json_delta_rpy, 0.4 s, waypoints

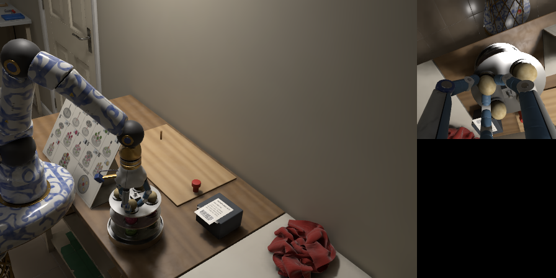R 281 -298 1024, 0 0 -100, 76 64 0, 31, tips 0 -23 146, 20 12 146, -21 12 146. Base. Camera -189 -1107 1861, 58 62 -53, 76 -64 9

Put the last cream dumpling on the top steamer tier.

{"arm": {"position": {"x": -0.2, "y": -0.1, "z": 0.3}, "grip": 0.23, "thumb": {"thumb_x": 0.0, "thumb_y": -1.6, "thumb_z": 0.0}, "index": {"index_x": 1.2, "index_y": 0.7, "index_z": 0.1}, "middle": {"middle_x": -1.3, "middle_y": 0.8, "middle_z": 0.1}}, "base": {"forward": 0.0, "left": -0.2, "turn_left": 0.0}}
